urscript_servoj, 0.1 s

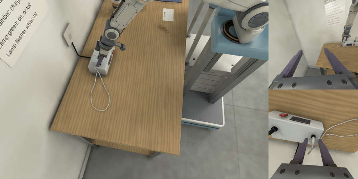R joints 81 65 82 0 10 0, 370 -780 90, 6 -40 -92, 99 15 0, 38. L joints -6 42 147 118 90 -16, 606 -63 335, 37 -93 -7, -92 -36 -14, 80. Torso joints 927. Camera 847 -507 799, -44 -7 -90, -19 98 2
servoj([1.4202, 1.1291, 1.4235, -0.0027, 0.1754, 0.0000]) # right
rq_move(133) # right
servoj([-0.0964, 0.7403, 2.5599, 2.0513, 1.5751, -0.2782]) # left
rq_move(0) # left
set_torso([0.927])

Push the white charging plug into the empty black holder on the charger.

servoj([1.4195, 1.1178, 1.4381, -0.0059, 0.1737, 0.0042]) # right
servoj([-0.0972, 0.7413, 2.5592, 2.0517, 1.5752, -0.2784]) # left
